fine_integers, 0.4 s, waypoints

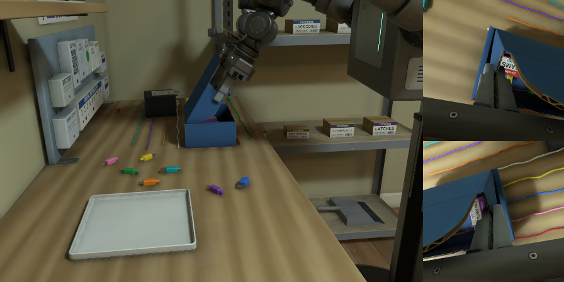R 553 -153 141, 54 10 -84, 9 -99 -5, 2. L 529 35 141, 55 4 -84, 17 -98 6, 2. Base. Camera 489 1053 371, 6 -94 -33, -100 -5 -2
55334,-15301,14133,-29359,-1114,-8663,250,52886,3500,14120,29925,2769,8953,244,0,0,0

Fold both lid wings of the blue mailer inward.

54963,-15354,13674,-29127,-1172,-9026,306,52550,3462,13680,29769,2612,9487,302,-1,0,0
